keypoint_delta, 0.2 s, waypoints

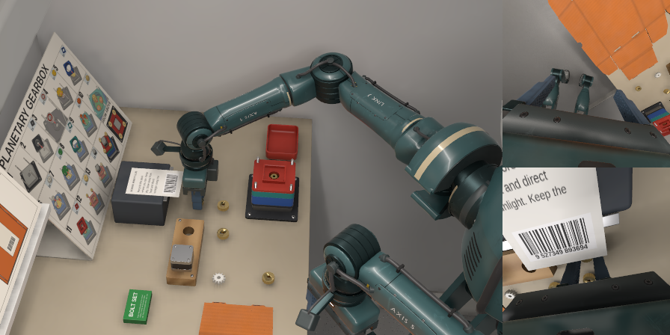R -91 1251 1107, 0 100 0, 7 0 100, 23. L 154 1021 627, 0 100 0, -54 0 84, 110. Base. Camera 1268, 2 72 69, 100 -2 0

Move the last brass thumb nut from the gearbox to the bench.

R500502500501500510499500490 L499500500501501500501501500 B500500500
